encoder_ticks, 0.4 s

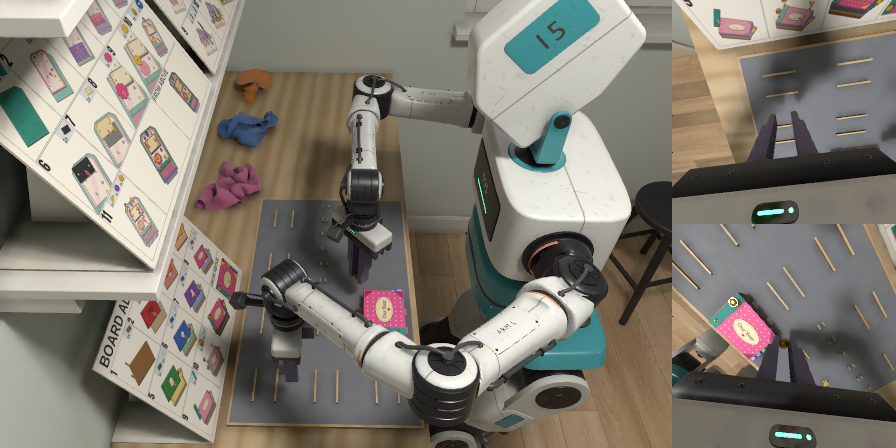R joints 93 11 -89 101 93 -91 -133, 380 17 894, 1 -1 -100, 68 -74 1, 17. L joints 104 44 -108 91 100 -82 -135, 507 247 884, 0 0 -100, 1 -100 0, 27. Torso joints 307. Base. Camera 417 828 1863, 1 -70 -71, -100 -2 1
3108,2170,1030,3193,3105,1009,539,17,3228,2547,822,3079,3186,1118,512,27,307,0,0,2048

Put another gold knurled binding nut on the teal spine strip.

3088,1986,1025,3147,3088,1024,347,8,3223,2547,820,3081,3182,1124,513,27,311,0,0,2048
